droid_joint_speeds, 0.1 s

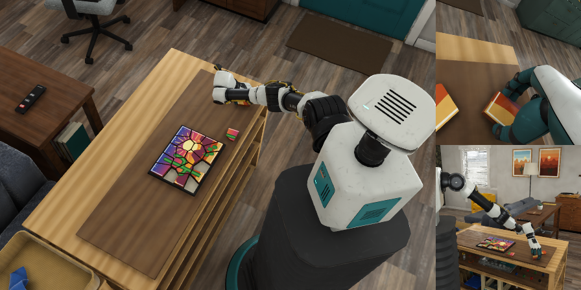R joints -3 50 42 33 -85 136, 72 -714 29, -2 0 -100, -98 -20 2, 43, tips 15 16 124, 24 74 125, 7 73 125, -10 40 65, -22 39 59. Torso joints 449. Base. Camera 442 377 1428, -13 -52 -84, -98 21 2

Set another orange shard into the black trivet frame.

[0.00, 0.00, 0.00, 0.00, 0.00, 0.00, 0.72, 0.000, 0.000, 0.000, -0.004, -0.011, -0.003, -0.010, -0.012, 0.001, 0.000, 0.000, -0.011, 0.000, 0.000, 0.000, 0.000, 0.000, 0.000, 0.00]
